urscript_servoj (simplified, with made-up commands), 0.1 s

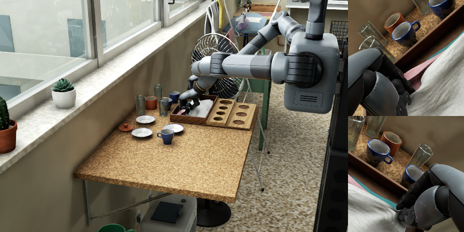R joints 67 90 -105 105 33 -13 78, 592 -371 51, 7 12 -99, 100 5 8, 0, tips 14 39 123, 24 49 124, 6 51 126, -13 48 121. L joints 89 2 -94 52 -120 58 -99, 576 -196 25, 1 -1 -100, -100 5 -1, 0, tips 23 -44 81, 23 -46 124, 6 -44 75, -13 -40 67. Torso joints 736. Base. Camera 91 1618 794, 27 -88 -39, -96 -29 0
right: servoj([1.1775, 1.5721, -1.8272, 1.8293, 0.5846, -0.2222, 1.3669])
right: rq_move(255)
right: set_thumb([0.014, 0.039, 0.123])
right: set_index([0.024, 0.049, 0.124])
right: set_middle([0.006, 0.051, 0.126])
right: set_ring([-0.013, 0.048, 0.121])
left: servoj([1.5583, 0.0367, -1.6403, 0.9122, -2.1023, 1.0136, -1.7344])
left: rq_move(255)
left: set_thumb([0.023, -0.044, 0.081])
left: set_index([0.023, -0.046, 0.124])
left: set_middle([0.006, -0.044, 0.075])
left: set_ring([-0.013, -0.040, 0.067])
set_torso([0.736])
set_base([0.000, 0.000, 0.0000])

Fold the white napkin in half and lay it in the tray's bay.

right: servoj([1.1783, 1.5712, -1.8279, 1.8282, 0.5860, -0.2217, 1.3660])
right: set_thumb([0.021, 0.073, 0.106])
right: set_index([0.022, 0.030, 0.115])
right: set_middle([0.006, 0.037, 0.118])
left: servoj([1.5540, 0.0542, -1.6456, 0.9246, -2.1024, 1.0075, -1.7362])
left: set_middle([0.006, -0.044, 0.076])
left: set_ring([-0.013, -0.040, 0.068])
set_base([0.000, 0.000, 0.0004])
